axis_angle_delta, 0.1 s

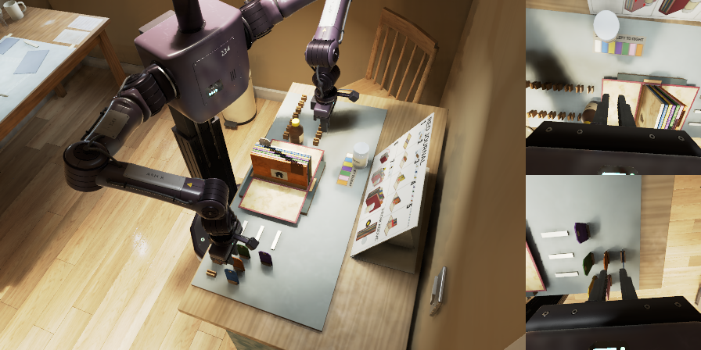R 458 -324 145, -1 1 -100, 38 -93 -1, 20. L 379 199 198, 0 0 -100, 37 -93 0, 14. Base. Camera 961 -565 1185, -48 39 -79, 72 69 -10

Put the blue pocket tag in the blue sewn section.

right position: 1.2 -2.0 -2.1; rotation: -0.50 -0.85 -0.15 0.5
left position: 0.0 0.0 0.0
base: 0.0 0.0 0.0
